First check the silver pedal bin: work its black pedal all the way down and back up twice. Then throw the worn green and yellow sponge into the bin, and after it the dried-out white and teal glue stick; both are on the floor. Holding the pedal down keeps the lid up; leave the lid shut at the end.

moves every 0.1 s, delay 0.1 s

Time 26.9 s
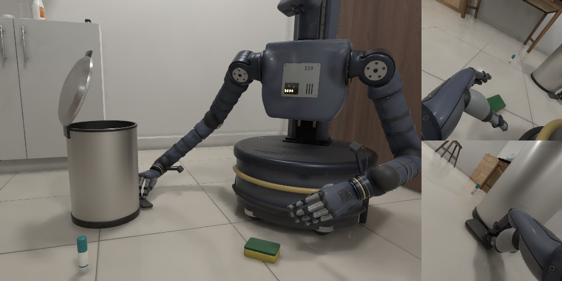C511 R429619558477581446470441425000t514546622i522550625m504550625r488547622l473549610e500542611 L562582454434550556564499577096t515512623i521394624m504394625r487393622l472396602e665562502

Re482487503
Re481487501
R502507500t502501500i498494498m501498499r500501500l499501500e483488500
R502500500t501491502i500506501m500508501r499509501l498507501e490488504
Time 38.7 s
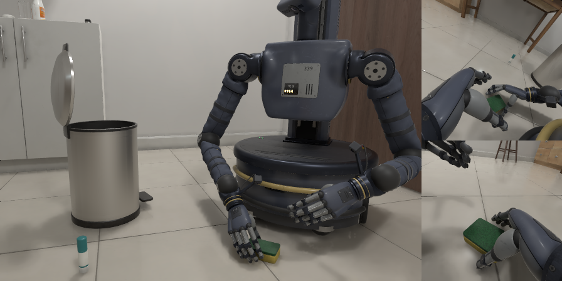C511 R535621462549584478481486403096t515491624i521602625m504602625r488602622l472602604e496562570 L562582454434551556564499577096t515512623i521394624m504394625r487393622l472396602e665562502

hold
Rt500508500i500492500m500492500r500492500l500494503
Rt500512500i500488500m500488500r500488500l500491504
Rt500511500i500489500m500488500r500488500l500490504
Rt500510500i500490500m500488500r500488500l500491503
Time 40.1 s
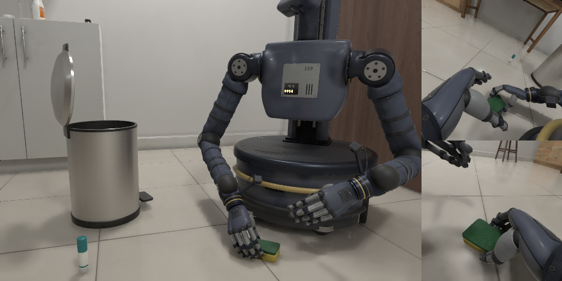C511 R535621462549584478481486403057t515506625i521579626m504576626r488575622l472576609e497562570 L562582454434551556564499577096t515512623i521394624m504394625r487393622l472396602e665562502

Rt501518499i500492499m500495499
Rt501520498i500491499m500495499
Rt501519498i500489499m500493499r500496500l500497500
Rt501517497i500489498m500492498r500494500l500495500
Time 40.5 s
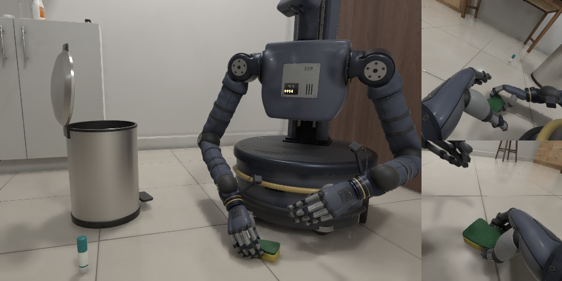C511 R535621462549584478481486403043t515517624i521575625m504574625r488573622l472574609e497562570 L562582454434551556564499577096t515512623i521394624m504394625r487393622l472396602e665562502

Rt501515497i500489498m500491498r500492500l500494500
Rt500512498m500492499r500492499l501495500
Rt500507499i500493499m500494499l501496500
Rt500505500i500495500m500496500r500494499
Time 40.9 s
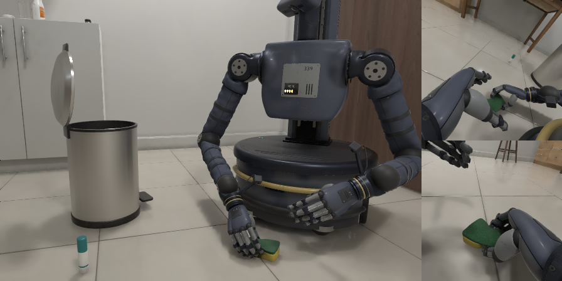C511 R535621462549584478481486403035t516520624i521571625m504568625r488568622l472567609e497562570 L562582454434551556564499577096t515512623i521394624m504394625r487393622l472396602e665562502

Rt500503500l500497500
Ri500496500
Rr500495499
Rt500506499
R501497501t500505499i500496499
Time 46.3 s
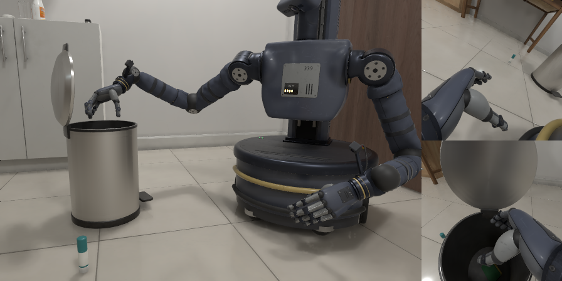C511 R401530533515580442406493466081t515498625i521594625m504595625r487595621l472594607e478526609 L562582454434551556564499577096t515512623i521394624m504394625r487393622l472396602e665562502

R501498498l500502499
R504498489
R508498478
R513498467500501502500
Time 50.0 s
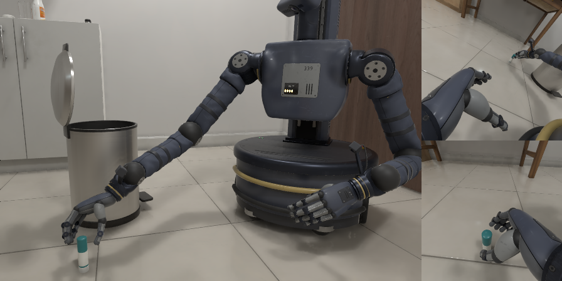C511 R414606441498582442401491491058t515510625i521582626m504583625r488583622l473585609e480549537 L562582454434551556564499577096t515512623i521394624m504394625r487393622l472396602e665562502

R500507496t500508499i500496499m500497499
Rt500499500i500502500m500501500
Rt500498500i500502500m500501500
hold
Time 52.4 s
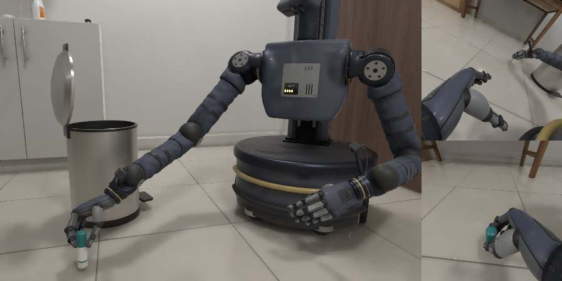C511 R414602440498582442401491491018t515529624i522561626m504563625r488556622l472558609e478549539 L562582454434551556564499577096t515512623i521394624m504394625r487393622l472396602e665562502

R501451509499501500500t502513496e487494524
R502452516499502500500t503515496i499491497e488494527
R503453521499502501500t503517495i499490497
R503455525499502500500m500494498
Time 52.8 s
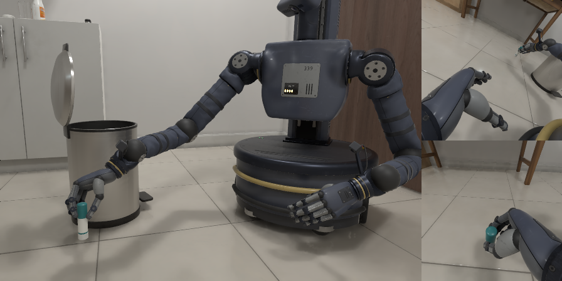C511 R414582445496581442401490493018t515529624i522561626m504563625r488556622l472558609e473546551 L562582454434551556564499577096t515512623i521394624m504394625r487393622l472396602e665562502

R503457529499503499500t502517495
R502457530499503499500i499489496
R502457531499502499500e487484531
R501457531499501499500e486481530
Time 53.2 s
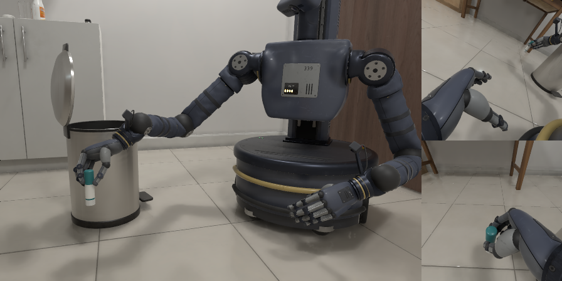C511 R416563457494580441400491498017t515530624i521561626m503563625r488556622l472558609e468542564 L562582454434551556564499577096t515512623i521394624m504394625r487393622l472396602e665562502

R501457530499501499500e488480528
R501457529499501498500e489479526
R502456528e489477524
R503455528500501499500e490476522
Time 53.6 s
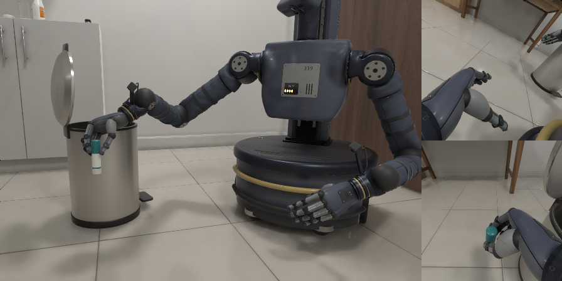C511 R417545470494579439400492499017t515530624i521561626m503563625r488556622l472558609e463533575 L562582454434551556564499577096t515512623i521394624m504394625r487393622l472396602e665562502

R503455529e492476522
R502457530500501500500e494477522
R499461534500501501500e499483524
R496466539
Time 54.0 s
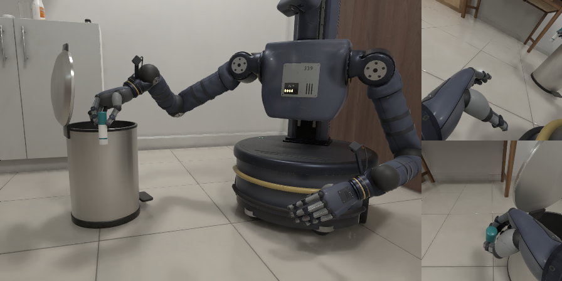C511 R418526483493579440400492501017t515530624i521561626m503563625r488556622l472558609e461524585 L562582454434551556564499577096t515512623i521394624m504394625r487393622l472396602e665562502

R491476544501501500500
R486485548
R483494549500501500500
R480500550
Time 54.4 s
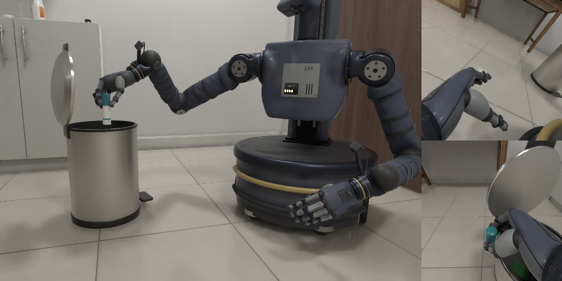C511 R414517502492580440400491501017t515530624i521561626m503563625r488556622l472558609e468528593 L562582454434551556564499577096t515512623i521394624m504394625r487393622l472396602e665562502

R479506550500501499500
R480510547
R483518540
R487526532
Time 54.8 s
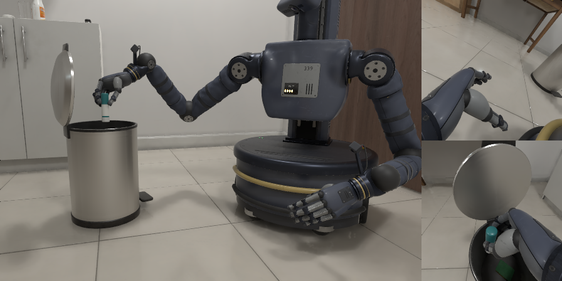C511 R406520522493579440400492502017t515530624i521561626m503563625r488556622l472558609e477536598 L562582454434551556564499577096t515512623i521394624m504394625r487393622l472396602e665562502

R491527523
R494522515
R497512508
R500504503t501512497i499492498m501495498
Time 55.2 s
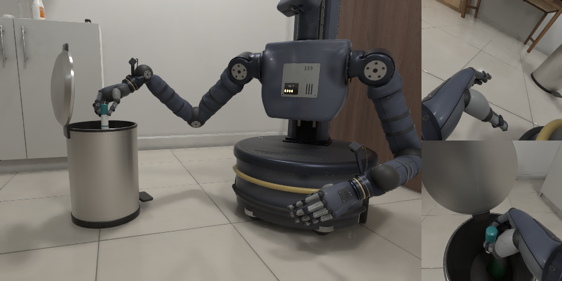C511 R402530531493580440400492502017t515530624i521561626m503563625r488556622l472558609e483541599 L562582454434551556564499577096t515512623i521394624m504394625r487393622l472396602e665562502

R500500500
hold
Rt501509498i500494498m500496499
Rt500503499i500498499m500499499
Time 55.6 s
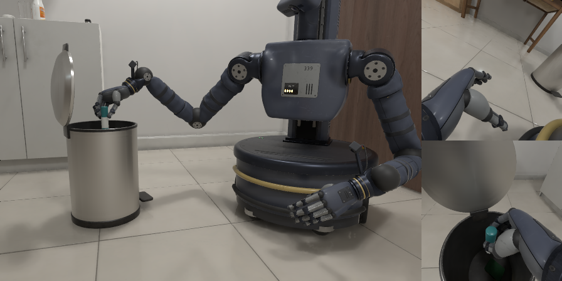C511 R402531531492580440400492502018t515529624i521561626m504563625r488556622l472558609e483541599 L562582454434551556564499577096t515512623i521394624m504394625r487393622l472396602e665562502

R500498500t500499500i500501500m500501500r500501500l500501500
Rt500498500i500502500m500502500r500503500l500503500
R501496500t500497500i500504500m500503500r500504500l500504500
R502488501t500496500i500504500m500504500r500505500l500505500
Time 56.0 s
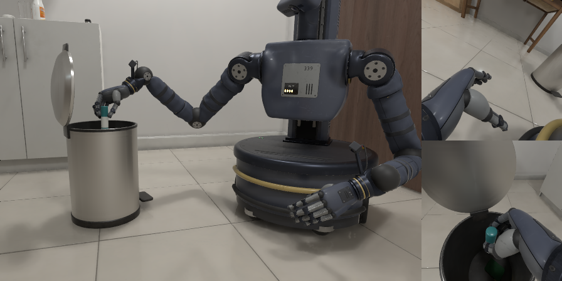C511 R402530531492580440400492502022t515527625i521563626m504565626r488558622l472559609e483541599 L562582454434551556564499577096t515512623i521394624m504394625r487393622l472396602e665562502

R503477501501499501500t500490500i500513500m500511500r500514500l500517500e491488504
R504465501504498504500t500483500i500519500m500516500r500519500l499521501
R503456499506497508500t500484500i500519500m500517500r500523500l499520500
R499454496508495511500m500512500l501511499
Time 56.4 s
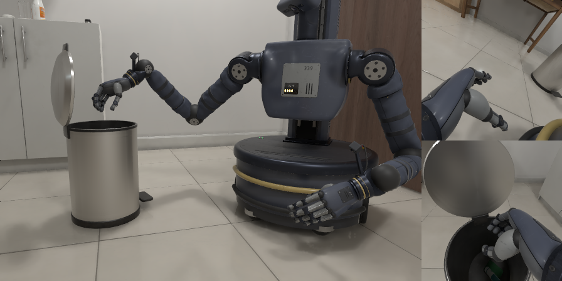C511 R403518532490581443401488500050t515514625i521579626m504578626r487575622l472579611e477534600 L562582454434551556564499577096t515512623i521394624m504394625r487393622l472396602e665562502

R495457494509493513500r500509499
R493458494509493514500l501503499
R492458494509493514500
R493454495509493514500r500501500l500501500
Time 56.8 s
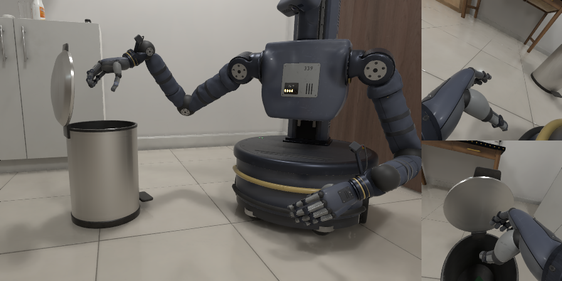C511 R401500529479585452406470488066t515507625i521587626m504587626r487587621l473587609e469523600 L562582454434551556564499577096t515512623i521394624m504394625r487393622l472396602e665562502

R496452496509493514500e484469500
R500454496509494515500l500501500
R501461494509494515500
R497468492510494514500l500501500
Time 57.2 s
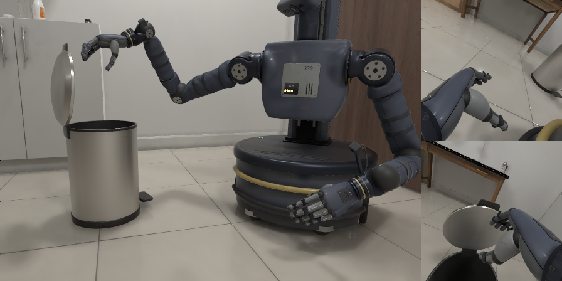C511 R399480528465585461416453473066t515506625i521587626m504587626r487587621l472588609e462510599 L562582454434551556564499577096t515512623i521394624m504394625r487393622l472396602e665562502

R490475488510494513500
R477484480508496511500
R466494474507497508500
R465505475504498505500
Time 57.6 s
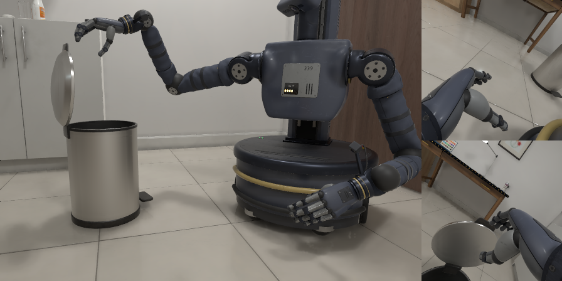C511 R391471521453583470428444460066t515507625i521587626m504587626r487588621l472589609e458499597 L562582454434551556564499577096t515512623i521394624m504394625r487393622l472396602e665562502

R472513480
R483521489
R494523497
R506517505
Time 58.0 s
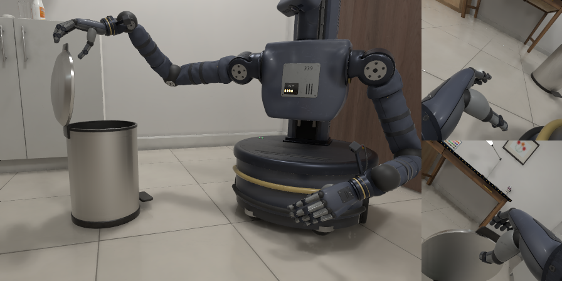C511 R381477514451582471430443458066t515507625i521587626m504587626r487588621l472589609e458497596 L562582454434551556564499577096t515512623i521394624m504394625r487393622l472396602e665562502

R517507511e508518509
R526503518e511524510
R532504523
R536501525i500499499
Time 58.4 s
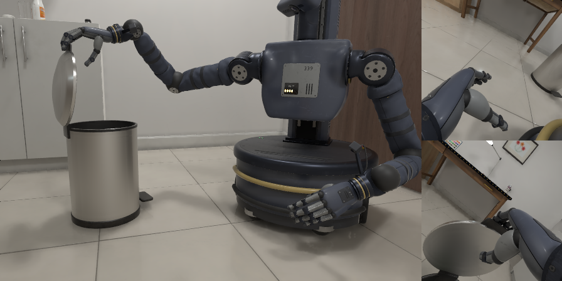C511 R390480520450582471430442458066t515507625i521588626m504587626r487588621l472589609e462508600 L562582454434551556564499577096t515512623i521394624m504394625r487393622l472396602e665562502

R537498526
R537494526
R537491525
R535486524
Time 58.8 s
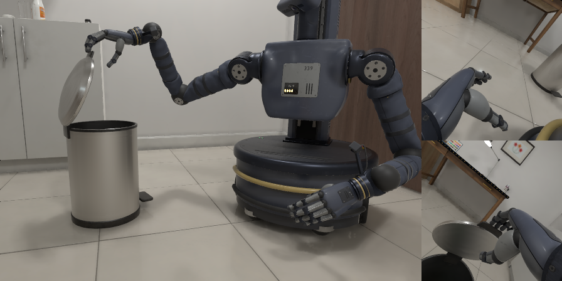C511 R405479531450581471430442459065t515507625i521587625m504587626r487588621l472589609e467518601 L562582454434551556564499577096t515512623i521394624m504394625r487393622l472396602e665562502

R531484522
R526482518e498494501
R520482514
R513482508
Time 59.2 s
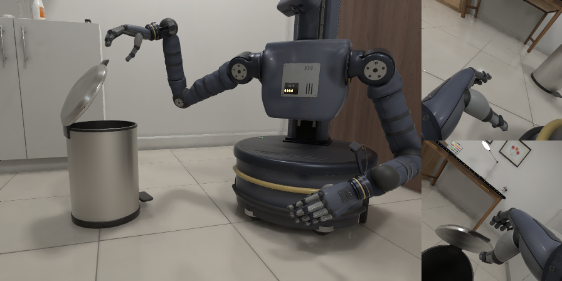C511 R418472540450581471430442458066t515507625i521587625m504587626r487588621l472589609e467517601 L562582454434551556564499577096t515512623i521394624m504394625r487393622l472396602e665561502

R507485504
R503491502
hold
hold
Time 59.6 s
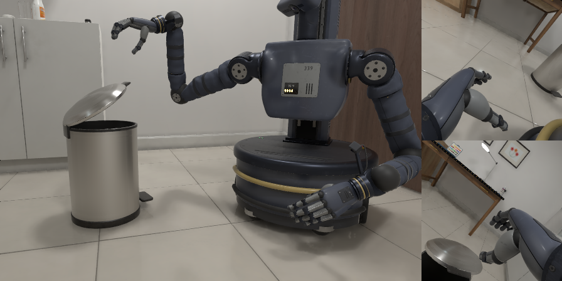C511 R421467542450582471430442458066t515507625i521587625m504587626r487588621l472589609e465514601 L562582454434551556564499577096t515512623i521394624m504394625r487393622l472396602e665561502

hold
hold
hold
hold
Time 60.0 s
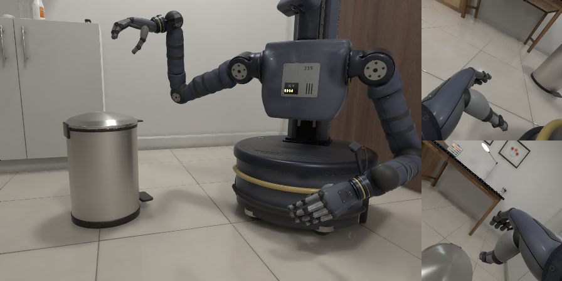C511 R421467542450582471430442458066t515507625i521587625m504587626r487588621l472589609e465514601 L562582454434551556564499577096t515512623i521394624m504394625r487393622l472396602e665561502

hold
hold
hold
hold
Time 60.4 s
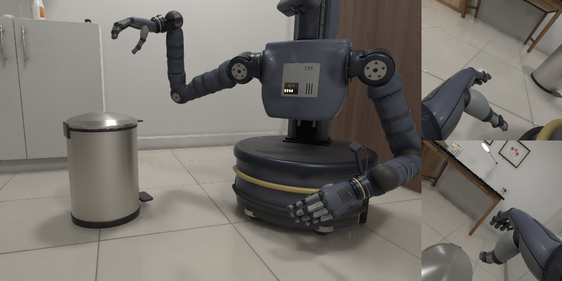C511 R421467542450582471430442458066t515507625i521587625m504587626r487588621l472589609e465514601 L562582454434551556564499577096t515512623i521394624m504394625r487393622l472396602e665561502

hold
hold
hold
hold
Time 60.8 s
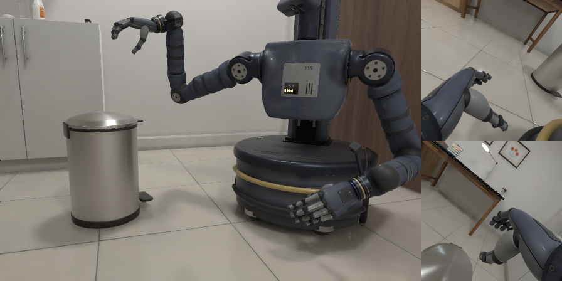C511 R421467542450582471430442458066t515507625i521587625m504587626r487588621l472589609e465514601 L562582454434551556564499577096t515512623i521394624m504394625r487393622l472396602e665561502

done
